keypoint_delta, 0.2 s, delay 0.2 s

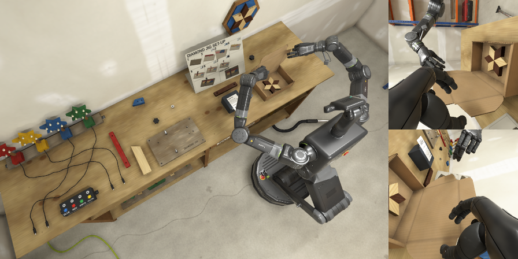R 617 1180 993, -38 81 45, -91 -24 -34, 49, tips 15 15 124, 24 79 125, 6 78 125, -10 41 65, -21 39 59. L 365 1159 837, -3 67 74, -99 5 -9, 52, tips 15 -14 124, 24 -80 125, 6 -80 125, -10 -40 67, -21 -39 60. Base. Camera 1409, -2 93 37, 100 3 0

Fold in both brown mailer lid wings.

R525501531433463521465482455t500498500i500501500m500502500r500500501l500500500 L508505533505491512515497498t500500500i500500500m500500500r500499500l501500500
